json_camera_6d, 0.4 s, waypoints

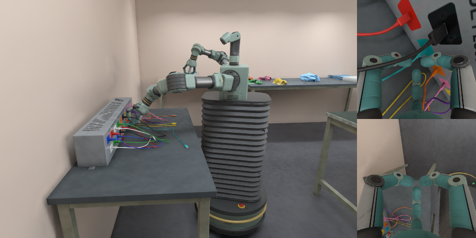R 81 -388 1970, -30 82 48, 77 50 -38, 13, tips 0 -14 132, 12 7 132, -13 8 133. L -293 19 1383, -62 76 21, -78 -58 -23, 19, tips 0 17 132, 15 -9 132, -15 -9 133. Base. Camera 487, -2 -95 -30
{"right": {"position": [0.081, -0.388, 1.970], "rotation": [0.558, -0.258, 0.789, 0.774, 0.504, -0.383], "gripper": 0.013, "thumb": [0.000, -0.014, 0.132], "index": [0.012, 0.007, 0.132], "middle": [-0.013, 0.008, 0.133]}, "left": {"position": [-0.293, 0.019, 1.383], "rotation": [0.053, 0.301, -0.952, -0.785, -0.577, -0.226], "gripper": 0.019, "thumb": [0.000, 0.017, 0.132], "index": [0.015, -0.009, 0.132], "middle": [-0.015, -0.009, 0.133]}, "base": [0.000, 0.000, 0.000]}

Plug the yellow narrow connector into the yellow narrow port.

{"right": {"position": [0.081, -0.388, 1.970], "rotation": [0.558, -0.258, 0.789, 0.775, 0.504, -0.383], "gripper": 0.013, "thumb": [0.000, -0.015, 0.132], "index": [0.012, 0.007, 0.132], "middle": [-0.012, 0.008, 0.133]}, "left": {"position": [-0.282, -0.005, 1.379], "rotation": [0.036, 0.300, -0.953, -0.786, -0.580, -0.213], "gripper": 0.019, "thumb": [0.000, 0.017, 0.133], "index": [0.016, -0.010, 0.133], "middle": [-0.015, -0.008, 0.133]}, "base": [0.000, 0.000, 0.000]}
